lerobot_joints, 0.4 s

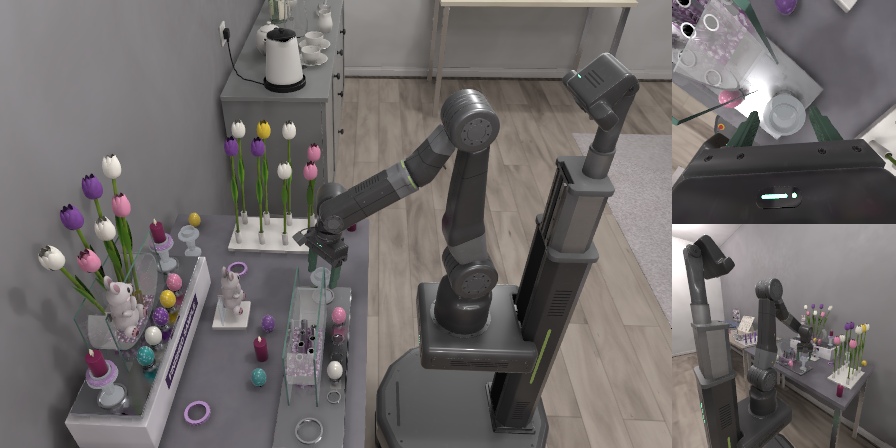R joints -9 15 106 8 51 -40, 436 20 97, 13 13 -98, 70 -71 0, 72. Torso joints 301. Base. Camera 329 1035 1123, 5 -77 -64, -100 -6 -1
{"j1.pos": -9.3, "j2.pos": 14.7, "j3.pos": 105.7, "j4.pos": 7.8, "j5.pos": 51.4, "j6.pos": -39.9, "grip.pos": 66, "t1.pos": 300.7, "forward.pos": 0.0, "left.pos": 0.0, "turn_left.pos": 0.0}

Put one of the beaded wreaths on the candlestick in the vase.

{"j1.pos": -7.4, "j2.pos": 13.6, "j3.pos": 96.5, "j4.pos": 6.4, "j5.pos": 63.0, "j6.pos": -39.8, "grip.pos": 66, "t1.pos": 300.7, "forward.pos": 0.0, "left.pos": -0.2, "turn_left.pos": 0.0}
